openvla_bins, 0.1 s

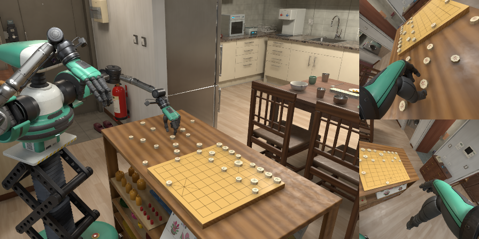R -283 -68 979, 2 92 40, 93 13 -35, 96, tips 15 -12 123, 21 106 124, 4 106 125, -13 107 122, -28 104 102. L -47 66 1623, 3 92 40, -70 -27 66, 27, tips 14 -17 124, 15 -75 125, 6 -43 74, -10 -40 66, -21 -39 60. Base. Camera 751, -2 -92 -40

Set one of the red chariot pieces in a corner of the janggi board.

128 128 128 128 128 128 255 128 128 128 128 128 128 128 128 128 128 128 128 128 128 128 128 128 128 128 128 128 72 128 128 128 128 128 128 128 128 128 128 128 128 128 128 128 128 128 128
